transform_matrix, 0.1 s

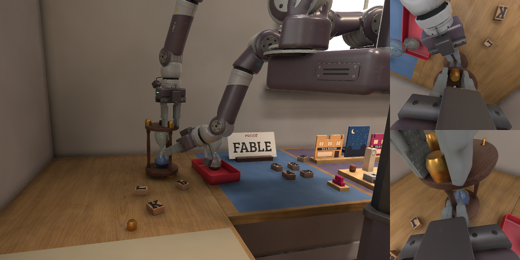R 475 249 105, 79 36 -50, 41 -91 0, 12. L 477 248 208, 0 -1 -100, 9 100 -1, 35. Base. Camera -255 704 365, 77 -60 -21, -61 -79 3
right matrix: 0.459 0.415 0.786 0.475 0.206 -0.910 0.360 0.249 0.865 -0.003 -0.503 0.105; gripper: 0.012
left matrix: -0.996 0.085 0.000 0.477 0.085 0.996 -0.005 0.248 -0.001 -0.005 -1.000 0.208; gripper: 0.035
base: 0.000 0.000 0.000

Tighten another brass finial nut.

right matrix: 0.458 0.416 0.786 0.476 0.205 -0.909 0.362 0.249 0.865 -0.005 -0.502 0.105; gripper: 0.000
left matrix: -1.000 0.025 0.006 0.476 0.025 1.000 -0.006 0.248 -0.006 -0.006 -1.000 0.208; gripper: 0.023
